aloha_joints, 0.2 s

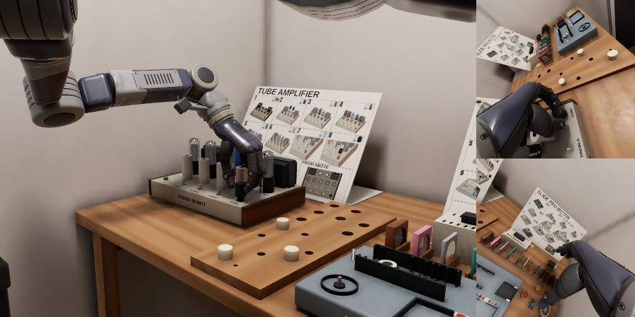R joints 65 79 -52 106 67 -98 27, 481 -312 332, 0 0 -100, 100 0 0, 96, tips 15 -12 123, 21 106 124, 4 106 125, -13 107 122, -28 104 102. L joints 57 62 -77 70 94 -77 -70, 515 266 86, 0 1 -100, -25 97 1, 26, tips 15 -26 124, 24 -68 126, 6 -66 125, -10 -40 63, -21 -39 57. Torso joints 620. Base. Camera -147 -355 342, 71 67 -22, 69 -73 0
[1.000, 1.090, -1.351, 1.221, 1.639, -1.349, -1.220, 0.27, 0.015, -0.026, 0.124, 0.024, -0.068, 0.126, 0.006, -0.066, 0.125, -0.010, -0.040, 0.063, -0.021, -0.039, 0.057, 1.132, 1.371, -0.906, 1.845, 1.170, -1.703, 0.480, 1.00, 0.015, -0.012, 0.123, 0.021, 0.106, 0.124, 0.004, 0.106, 0.125, -0.013, 0.107, 0.122, -0.028, 0.104, 0.102, 0.620, 0.000, 0.000, 0.000]

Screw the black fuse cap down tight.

[1.153, 1.041, -1.431, 1.463, 1.428, -1.117, -0.703, 0.26, 0.015, -0.027, 0.124, 0.024, -0.068, 0.126, 0.006, -0.068, 0.125, -0.010, -0.040, 0.064, -0.021, -0.039, 0.057, 1.129, 1.376, -0.904, 1.841, 1.173, -1.705, 0.480, 1.00, 0.015, -0.012, 0.123, 0.021, 0.106, 0.124, 0.004, 0.106, 0.125, -0.013, 0.107, 0.122, -0.028, 0.104, 0.102, 0.618, 0.000, 0.000, 0.000]
